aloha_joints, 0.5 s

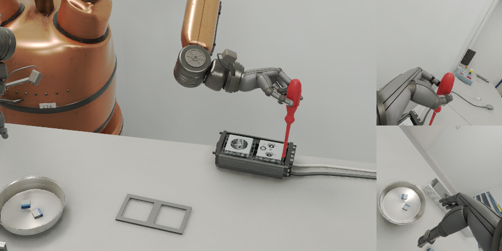R joints -34 57 -4 73 -55 38 67, 595 113 142, 0 0 -100, 100 0 0, 81, tips 13 -10 103, 18 89 104, 3 90 105, -11 90 102. L joints 71 45 54 89 43 -88 15, 430 695 222, 54 79 -29, 82 -57 1, 13, tips 17 -20 105, 13 -52 106, 5 -38 52, -8 -37 47. Torso joints 25. Camera 1452 640 987, -76 -12 -64, -16 99 0
[1.243, 0.791, 0.948, 1.550, 0.751, -1.531, 0.263, 0.16, 0.017, -0.020, 0.105, 0.013, -0.052, 0.106, 0.005, -0.038, 0.052, -0.008, -0.037, 0.047, -0.594, 0.998, -0.071, 1.280, -0.956, 0.665, 1.168, 1.00, 0.013, -0.010, 0.103, 0.018, 0.089, 0.104, 0.003, 0.090, 0.105, -0.011, 0.090, 0.102, 0.025]

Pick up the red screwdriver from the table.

[1.259, 0.783, 0.948, 1.555, 0.751, -1.518, 0.266, 0.00, 0.017, -0.043, 0.098, 0.017, -0.029, 0.096, 0.005, -0.038, 0.052, -0.008, -0.037, 0.047, -0.594, 0.998, -0.071, 1.281, -0.957, 0.665, 1.169, 1.00, 0.013, -0.010, 0.103, 0.018, 0.089, 0.104, 0.003, 0.090, 0.105, -0.011, 0.090, 0.102, 0.025]
